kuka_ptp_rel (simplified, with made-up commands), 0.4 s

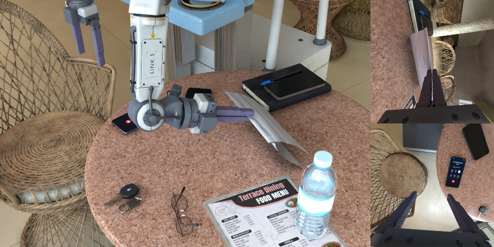R joints -42 31 104 0 45 42, 600 107 175, 0 0 -100, 0 100 0, 80. L joints 31 65 95 -50 85 74, 450 502 108, -88 37 -30, -28 12 95, 2. Torso joints 658. Camera 1101 1035 733, -52 -60 -61, -73 68 -4

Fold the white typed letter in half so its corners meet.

L: PTP_REL {A1 -0.30, A2 -2.57, A3 1.29, A4 4.98, A5 -13.27, A6 -1.84}
L: GRIP(3.8)
